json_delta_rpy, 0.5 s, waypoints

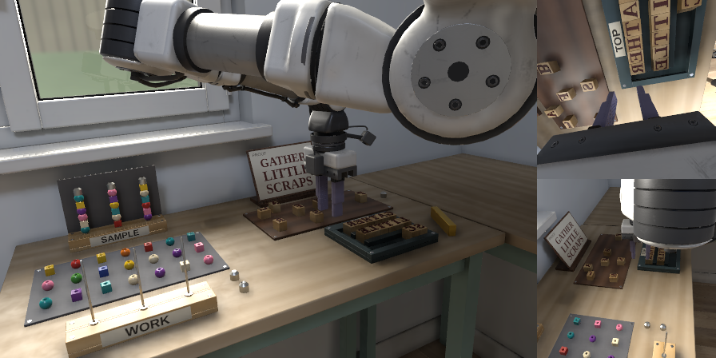R 559 -272 59, 0 0 -100, -95 30 0, 36. Base. Camera 129 339 336, 67 -69 -27, -72 -69 -6

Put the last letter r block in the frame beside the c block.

{"arm": {"position": {"x": 100.4, "y": 45.9, "z": -15.7}, "rotation": {"roll": 0.2, "pitch": 0.1, "yaw": 1.9}, "grip": 0.35}, "base": {"forward": -0.2, "left": 0.0, "turn_left": 0.0}}
